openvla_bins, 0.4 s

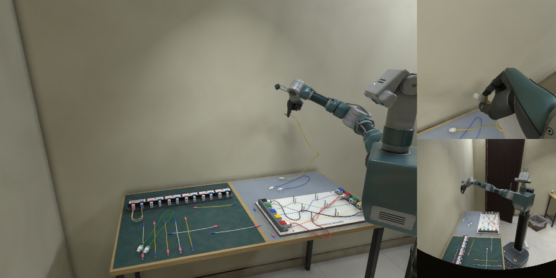R 475 -147 1527, -10 85 52, 52 -41 75, 4, tips 13 31 124, 16 55 125, 6 45 63, -10 43 56, -22 42 51. Base. Camera 745, -2 -96 -29

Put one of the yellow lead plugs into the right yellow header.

113 53 100 145 113 126 0 128 128 128 128 128 128 128 128 128 128 128 128 128 128 128 128 128 128
